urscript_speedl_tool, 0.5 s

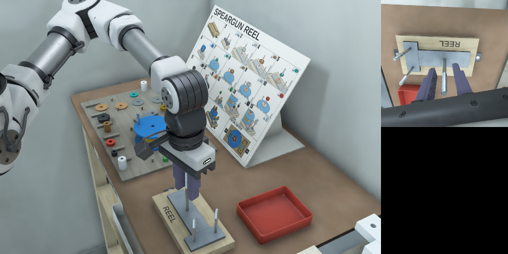R -7 553 561, 1 100 0, -67 1 74, 30. Base. Camera 1503, 0 58 81, 100 0 0

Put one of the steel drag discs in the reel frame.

speedl(in_tool([-0.025, 0.058, -0.131, 0.00, -0.06, -0.03]), a=5)
rq_move(141)
set_base([0.000, 0.000, 0.000])
